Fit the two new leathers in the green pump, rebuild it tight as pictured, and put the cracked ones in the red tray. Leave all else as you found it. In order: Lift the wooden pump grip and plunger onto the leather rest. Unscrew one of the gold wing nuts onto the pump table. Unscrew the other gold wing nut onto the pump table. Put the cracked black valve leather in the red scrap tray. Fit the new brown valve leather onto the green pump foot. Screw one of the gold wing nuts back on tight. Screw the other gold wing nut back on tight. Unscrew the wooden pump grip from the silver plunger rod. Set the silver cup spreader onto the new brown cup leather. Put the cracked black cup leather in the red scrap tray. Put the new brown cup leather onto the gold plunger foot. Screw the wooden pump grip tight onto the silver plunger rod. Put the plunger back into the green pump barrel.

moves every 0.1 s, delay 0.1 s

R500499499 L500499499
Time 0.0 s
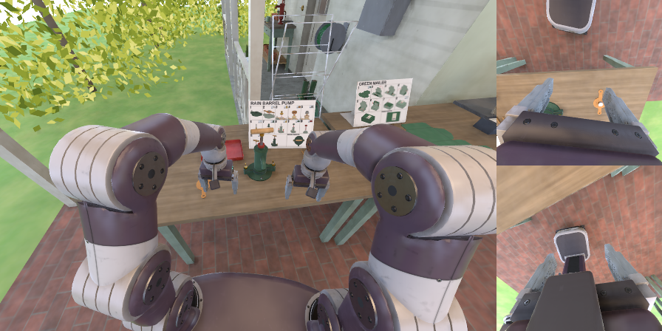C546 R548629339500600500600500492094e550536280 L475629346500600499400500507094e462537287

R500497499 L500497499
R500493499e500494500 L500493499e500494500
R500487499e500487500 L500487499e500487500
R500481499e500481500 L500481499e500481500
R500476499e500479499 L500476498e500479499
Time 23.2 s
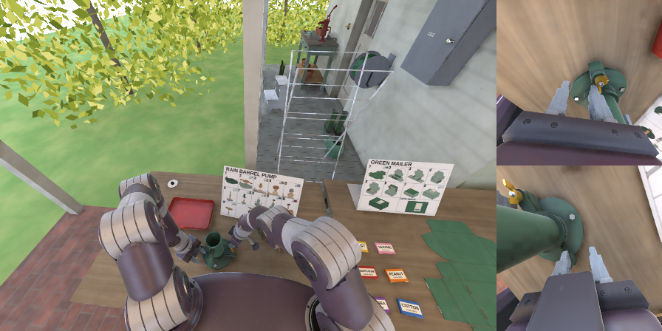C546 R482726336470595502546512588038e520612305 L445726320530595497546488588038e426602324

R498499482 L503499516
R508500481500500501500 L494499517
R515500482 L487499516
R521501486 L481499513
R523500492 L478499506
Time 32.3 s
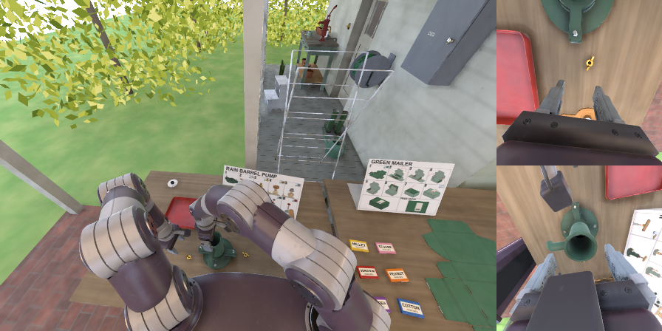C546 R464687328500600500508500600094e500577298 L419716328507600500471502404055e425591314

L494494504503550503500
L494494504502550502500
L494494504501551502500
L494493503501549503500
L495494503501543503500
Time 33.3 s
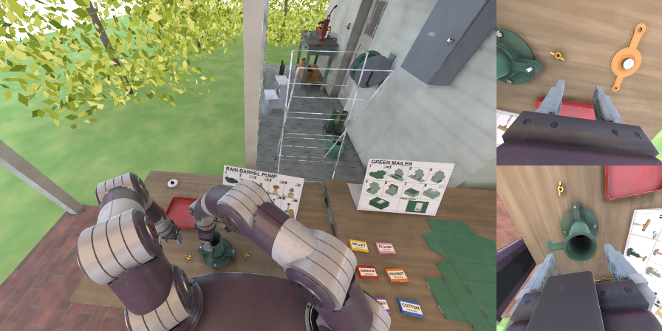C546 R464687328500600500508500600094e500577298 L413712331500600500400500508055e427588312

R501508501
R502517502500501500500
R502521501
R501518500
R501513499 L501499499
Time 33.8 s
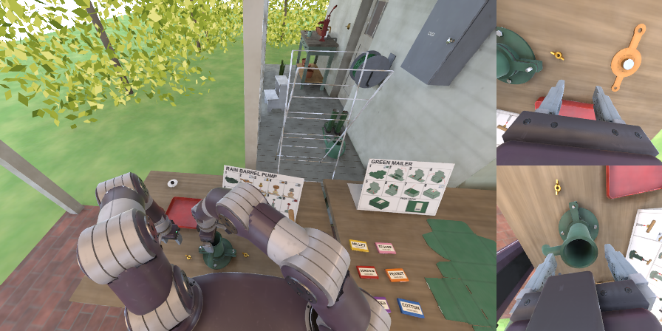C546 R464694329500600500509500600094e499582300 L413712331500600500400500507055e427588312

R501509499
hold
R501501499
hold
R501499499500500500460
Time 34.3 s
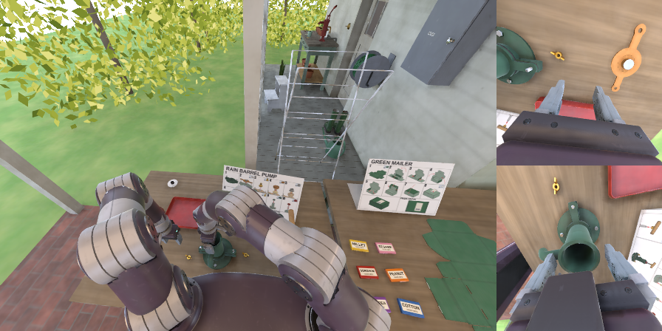C546 R464698329500600500509500600094e498585301 L414712331500600500400500507055e427588312

R500499499500500500460
R500499499500500500460
R500499499500500500490
R500499499500500500490
R500499499500500501490
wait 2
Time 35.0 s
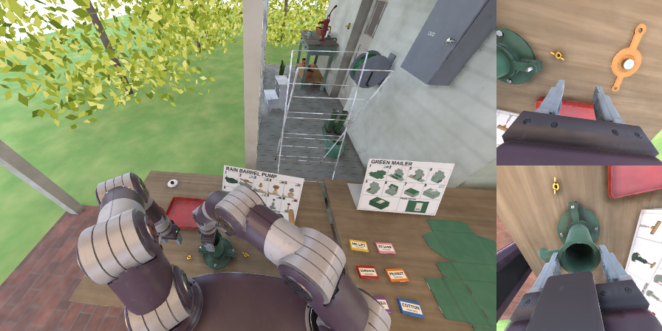C546 R464697329500600500509500600074e497585301 L413712331500600500400500507055e427588312

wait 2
R501481499 L517496497499501500500
R503464498 L535493495496501500500
R514459490 L551489493494500501500
R529466480500500500500 L559486492494500501500
R540480472 L564486491493500500500
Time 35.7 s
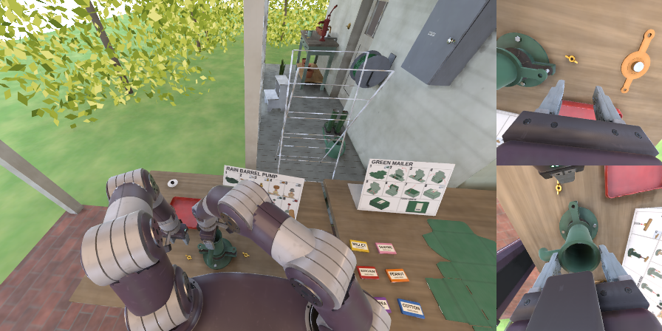C546 R467688327499600501509499600074e502576297 L426710330500600495400500508055e436585314

R543493469 L564487491493500500500
R544504468 L563493491493500500500
R542506470 L560499492493500499500
R537506474 L543514493494500499500
R529504480 L524524496496500498500
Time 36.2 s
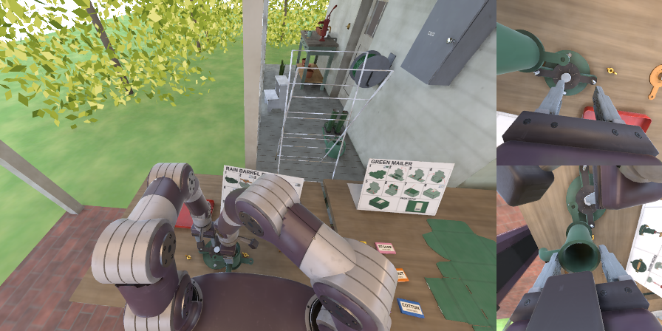C546 R487686313499600501509499600074e510566292 L457705327497598483400498508055e459581317

R516501488 L510520497
R505498495
hold
hold
hold
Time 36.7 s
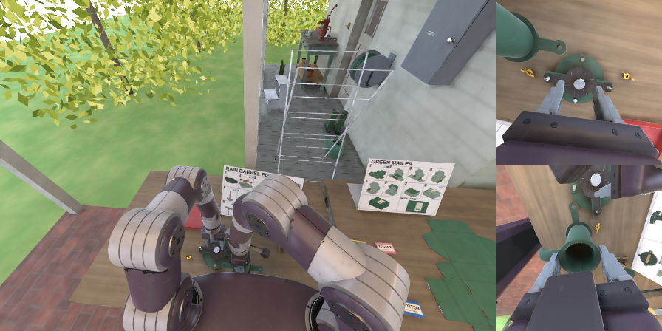C546 R495688307500600500509500600074e512565291 L463712326499598479400500508055e463588320

hold
L500513499500499501500
L499525499
R500496499499500500500 L499530499
L499526500
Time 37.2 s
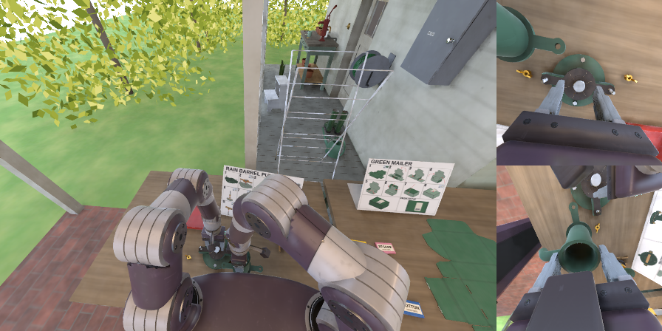C546 R495688308500600500509500600074e512565291 L463717326498598479400500507055e463593322

L500520499
L501513499
L501506499
hold
hold
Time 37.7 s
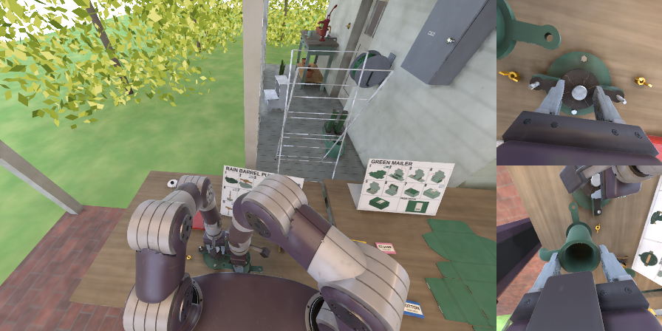C546 R494688307500600500509500600074e512565291 L462727326498598479400500507055e463602325

L501499499500500500460
L501499499500500500460
L500499499500500500460
L500499498500500500473
hold
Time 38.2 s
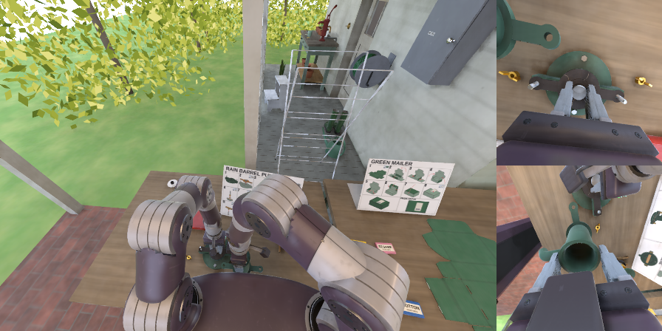C546 R494688307500600500509500600074e512565291 L462727326498598479400500507027e463602325

hold
hold
L501483499
L499467502
L487462513
L474467527500500500500
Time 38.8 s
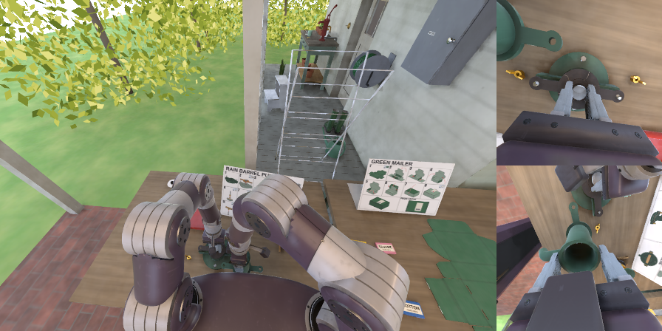C546 R494688307500600500509500600074e512565291 L462721326498598480400500507027e462596323

L464476538
L460486543
L458493544500501501500
L458497544
L458500544
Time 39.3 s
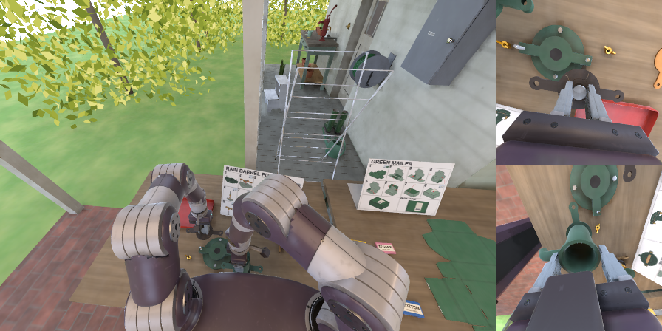C546 R495688307500600500509500600074e513565291 L444711345500598479400501507027e450592326

L458503544501501501500
L459508543
R501497499 L462514540
Re500499500 L473523528e485540514
Re500498500 L485528515e491536510
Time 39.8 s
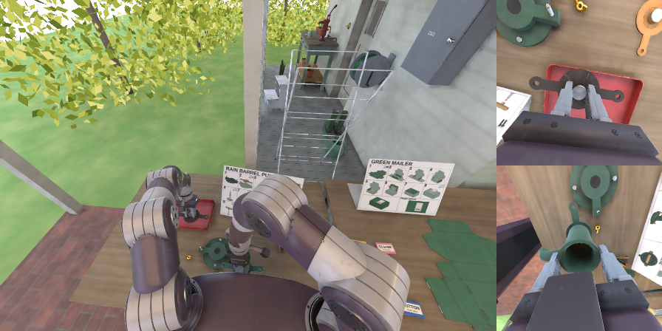C546 R495688307500600500509500600074e513565291 L423714367499598478400501508027e438607334

Re500498500 L494520505e497522505
L499506501
hold
hold
hold
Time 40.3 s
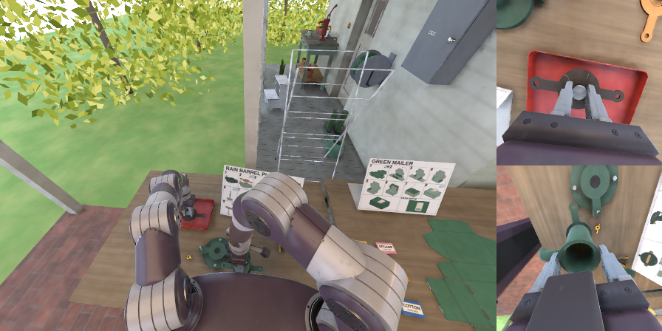C546 R495687307500600500509500600074e512564291 L419722371499598479400500509027e435616336

hold
L500509500
L500518499
L500522499
L500519499
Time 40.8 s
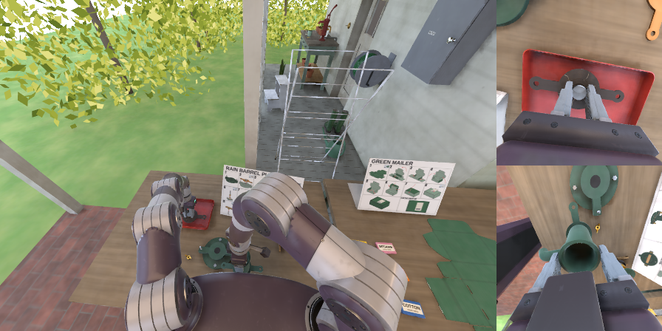C546 R495687307500600500509500600074e512564291 L418727371499598479400501508027e435620336

L501515499
L501510499
hold
L501500499
hold
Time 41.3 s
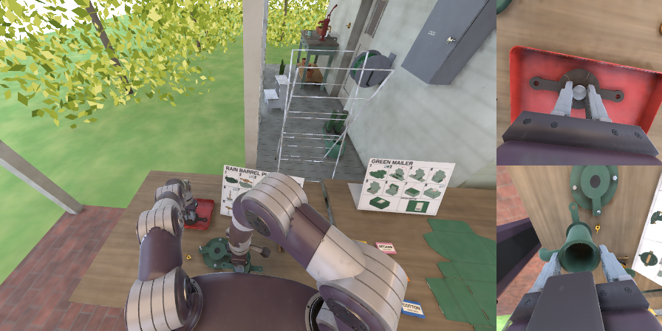C546 R495687307500600500509500600074e512564291 L418733371499598479400500509027e435628336

L501499499500501500500
hold
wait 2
L500499498500500500523
hold
hold
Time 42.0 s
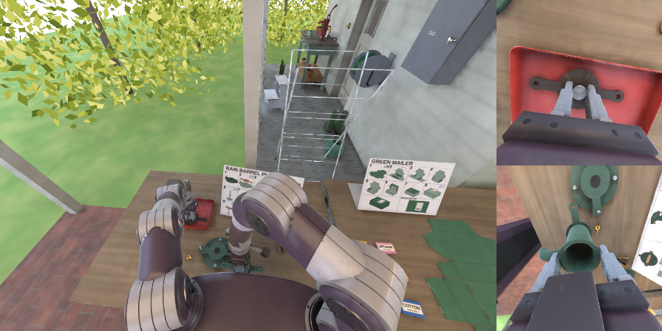C546 R495687307500600500509500600074e512564291 L418733371498598479400500509027e435628336

hold
L501496499
L501482499e499479505
L499466497501497501505
L489459485502483501500
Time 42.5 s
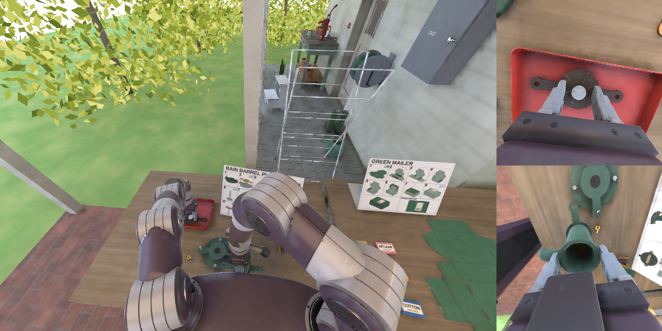C546 R495688307500600500509500600074e512564291 L418731371498598479400500509050e435625336

L479462469503468501500
L471469458504461501500
L466477453503459500500
L465483452502459499500
L464487452501459499500
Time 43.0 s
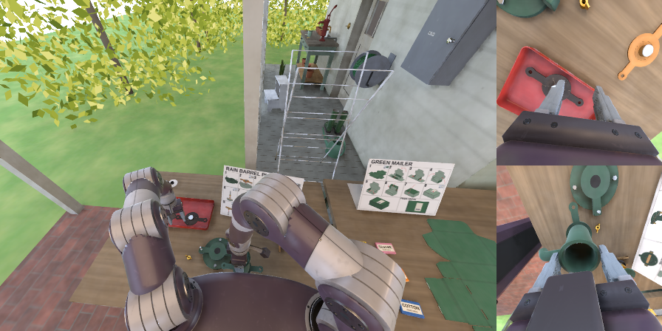C546 R495688307500600500509500600074e512565292 L407715356506599487409500458055e423601329

L464490450499458499500
L464494449498458498500
L464500449498458497500
L466506453498461497500
L476517465498469497500
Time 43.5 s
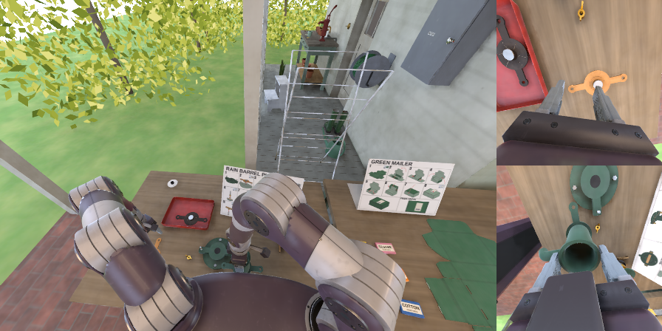C546 R495688307500600500509500600074e512565292 L389711331516599495461502408055e405594311

L486525480498480498500
L495519491499490499500
hold
hold
hold
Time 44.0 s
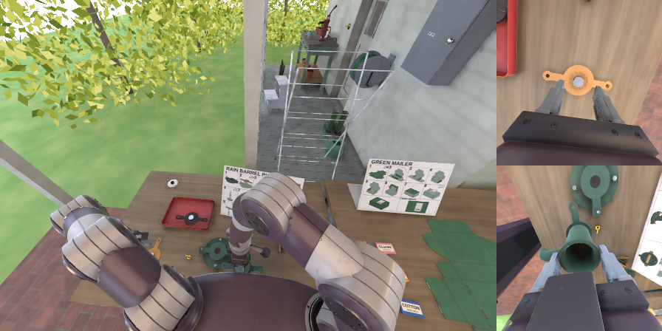C546 R495688308500600500509500600074e513565292 L382720321521598499493500400055e398601304

hold
hold
L503513499
L505525499
L504529499
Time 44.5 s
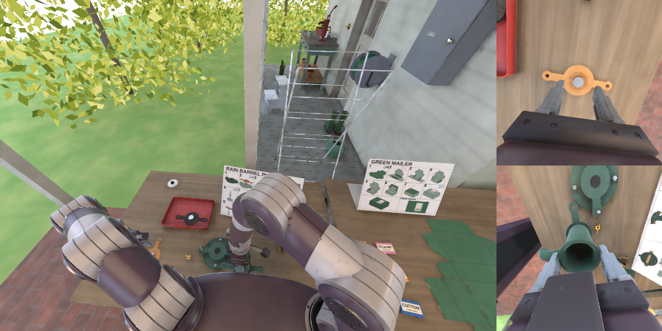C546 R495688308500600500509500600074e512565292 L382722321521598499493500400055e397603305

L502526499
L501520499
L501514499
L501506499
hold
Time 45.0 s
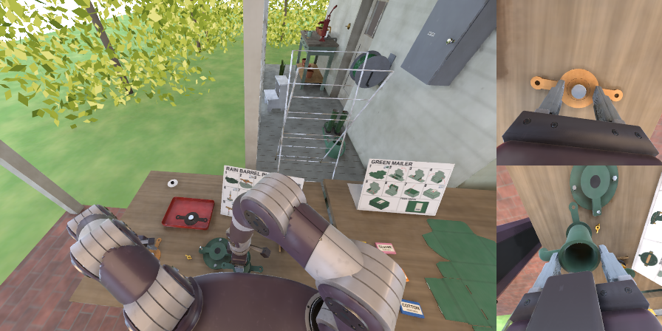C546 R495688308500600500509500600074e512565292 L383734321521598499493500400055e397615305

hold
L501499499500500500460
L500499499500500500460
L500499499500500501463
hold
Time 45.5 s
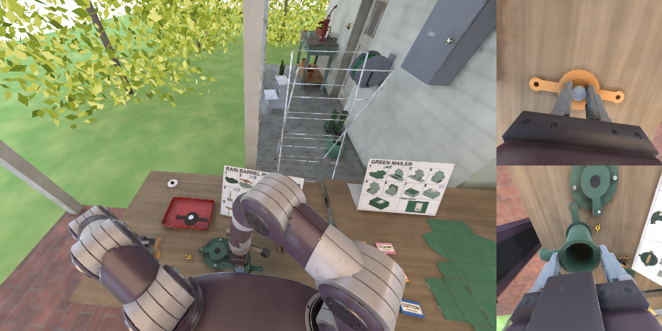C546 R495688308500600500509500600074e512565292 L383735321521598499493500400027e397616305

L501499499500500500500
hold
hold
L501489499
L504478499500502500500
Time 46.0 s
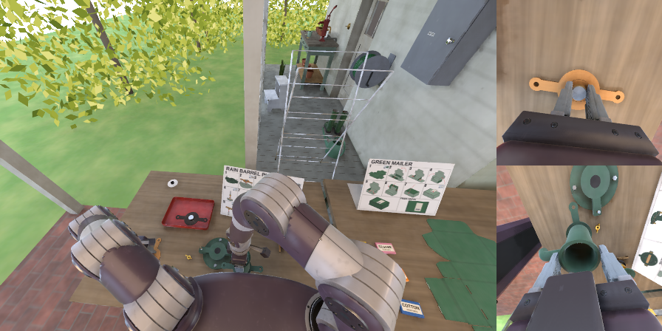C546 R495688308500600500509500600074e512565292 L383735321521598499493500400027e397616305

L519468501500513500500
L538463502500525500500
L552466502499532500500
L559472503499533499500
L562477503499533499500
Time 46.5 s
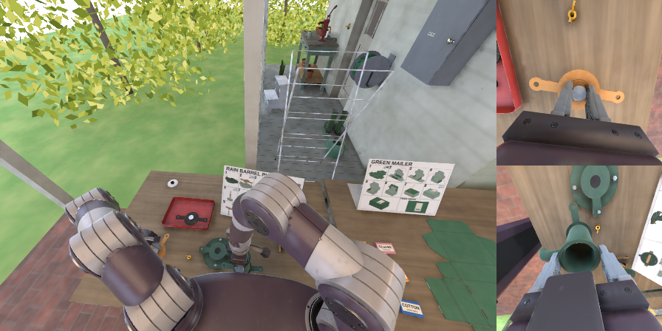C546 R495688308500600500509500600074e512565292 L396721322518598493464500407027e405599311

L562479503500534499500
L563481503500534499500
L564483503500534499500
L564485504500534499500
L564488504499533498500
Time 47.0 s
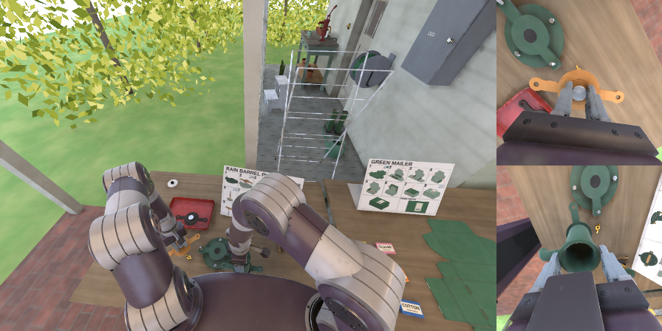C546 R495688307500600500509500600074e512565292 L428711325510598483417499444027e430586321

L564491504499533498500
L562496504500533499500
L550507503500527499500
L535517501500520499500
L518517500500511498500
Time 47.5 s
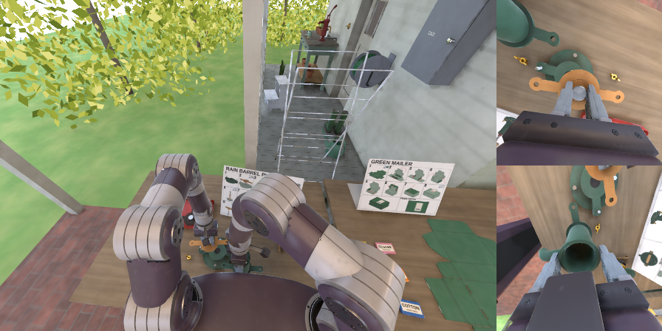C546 R494688307500600500509500600074e511565292 L458708328499598479400499498027e458584327

L506511500
L501506500
L500503499
L501501499
L501500499
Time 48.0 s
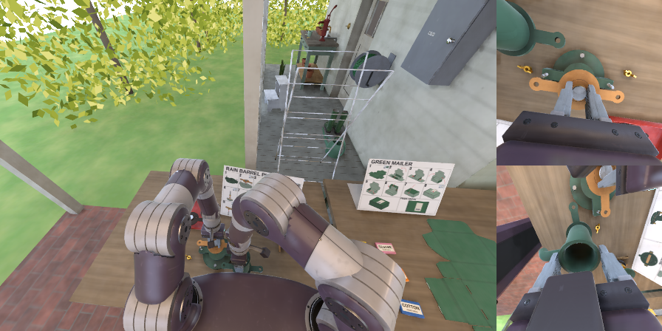C546 R495688307500600500509500600074e512565292 L462714329499598479400501508027e463589328

hold
hold
L500506493
L501513489
L501515491
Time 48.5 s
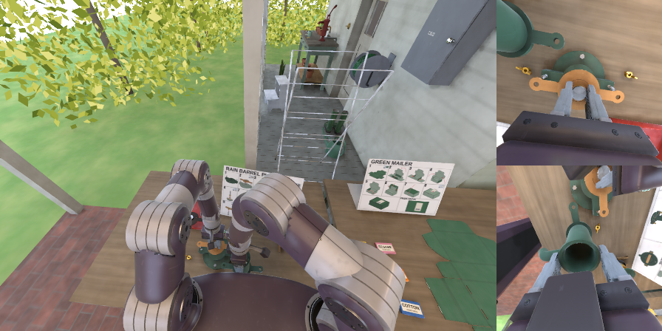C546 R495688307500600500509500600074e512565292 L462717327499598479400501508027e463590329

L501512497
L501508499
L500505499
L500502500
hold
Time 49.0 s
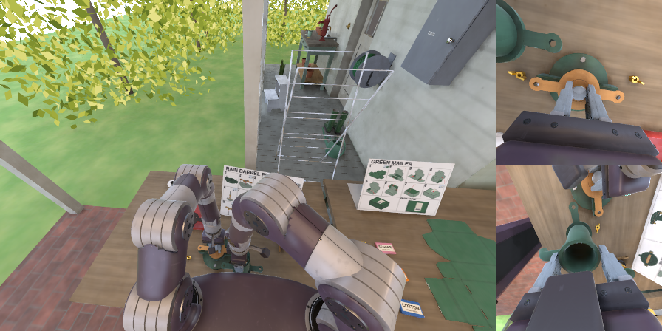C546 R495688307500600500509500600074e512565292 L462722326499598479400501508027e463596330

L501499499
hold
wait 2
L501505499
L501511499
L500512499
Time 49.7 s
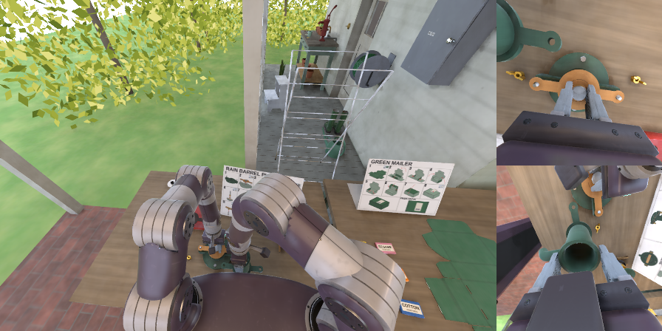C546 R495688307500600500509500600074e512565292 L462724326499598479400501508027e463598330

L500510499
hold
L501501499
hold
hold
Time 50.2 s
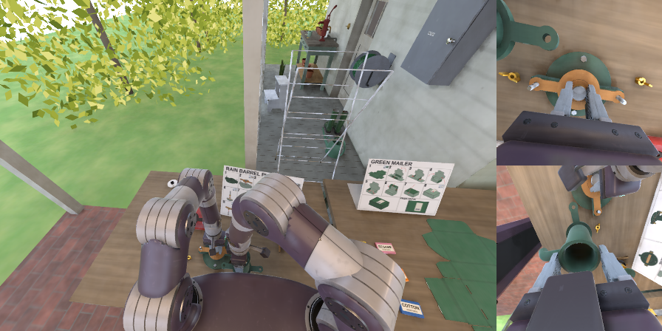C546 R495688308500600500509500600074e512565292 L462728326499598479400501508027e463602331

L501500499
L501500499501500500523
hold
hold
L500499499
L500496499
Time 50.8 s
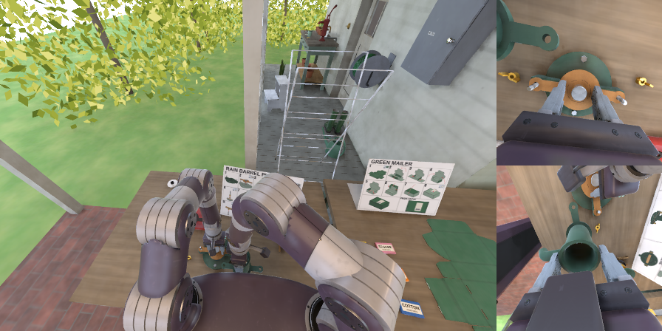C546 R495688307500600500509500600074e512565292 L462728326499598479400501508050e463602331

L500486499
L499476499500502500490
L493474503501517495500e490477492
L486478508502534490500e479481491
L478488513503543487500
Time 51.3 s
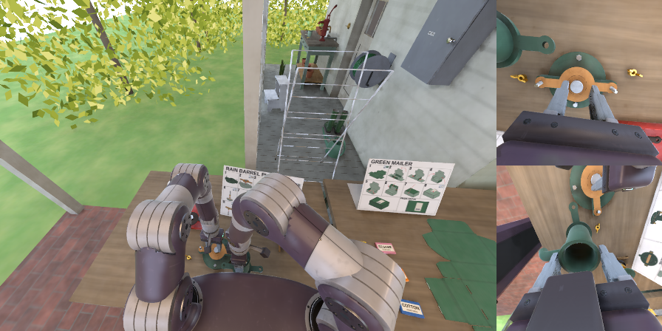C546 R494688307500600500509500600074e511565292 L460719327501598481403505524040e461594329

R498495500 L473497517504545487500
R487491508 L471503517505545488500
R474486517 L471506517506545488500
R462481525 L472508517507546489500
R455478529501499501500 L472508517509545489500
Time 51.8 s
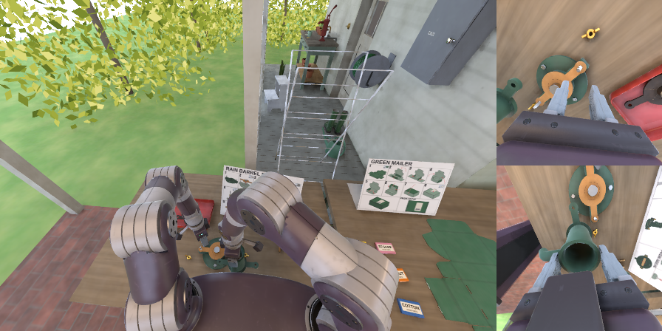C546 R487685312501600499509501600074e510565292 L446719336511598485453518586040e445595326

R451479533 L472508517510545490500
R453485532 L473508516510544491500
R465501523 L477506514509539492500
R479514513 L481503511508531494500
R492517504 L490501506506518497500
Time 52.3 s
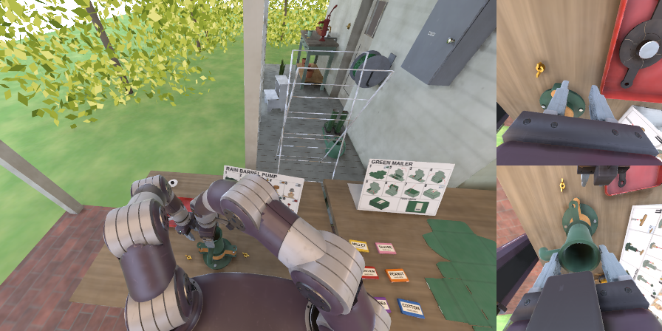C546 R466682327501600499508500600074e503571296 L432724344520597490528504596040e434603324

R498509501 L497499501
R502503498
R502500498 L501498499
hold
R500497499
